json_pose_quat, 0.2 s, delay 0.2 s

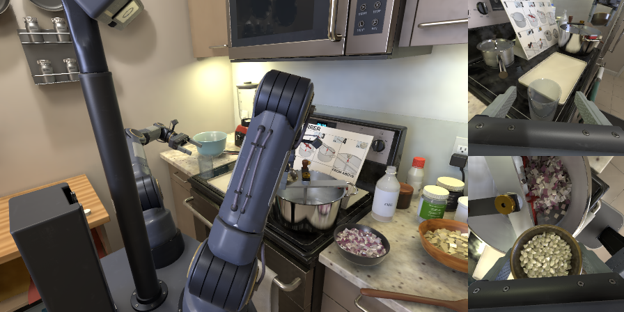R 475 -14 188, 4 15 -99, -81 -58 -12, 97. L 474 555 151, 43 -82 -37, -89 -46 0, 97. Base. Camera -145 -499 585, 59 71 -37, 75 -65 -5
{"right": {"position": [0.475, -0.014, 0.188], "rotation": [0.075, -0.888, 0.453, 0.014], "gripper": 0.097}, "left": {"position": [0.474, 0.555, 0.151], "rotation": [0.290, 0.709, -0.429, 0.479], "gripper": 0.097}, "base": [0.000, 0.000, 0.000]}

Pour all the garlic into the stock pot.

{"right": {"position": [0.475, -0.014, 0.184], "rotation": [0.142, -0.875, 0.453, 0.089], "gripper": 0.087}}
